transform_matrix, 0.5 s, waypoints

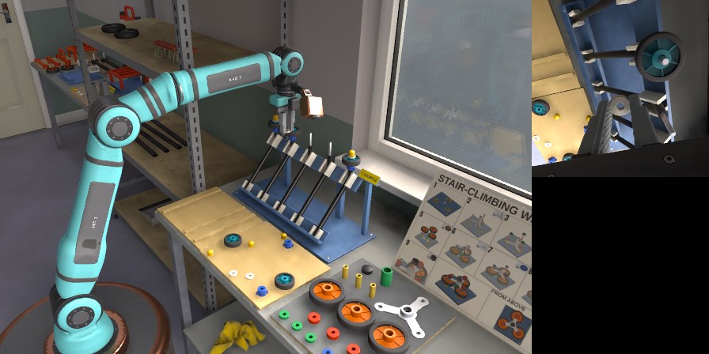R 299 720 289, 0 0 -100, 18 98 0, 22. Base. Camera 1237 -387 924, -60 63 -49, 74 68 -2
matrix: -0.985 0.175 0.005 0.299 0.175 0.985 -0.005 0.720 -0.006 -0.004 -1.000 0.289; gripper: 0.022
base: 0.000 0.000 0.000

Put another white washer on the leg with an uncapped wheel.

matrix: -0.985 0.175 0.002 0.283 0.175 0.985 -0.002 0.779 -0.002 -0.001 -1.000 0.300; gripper: 0.012
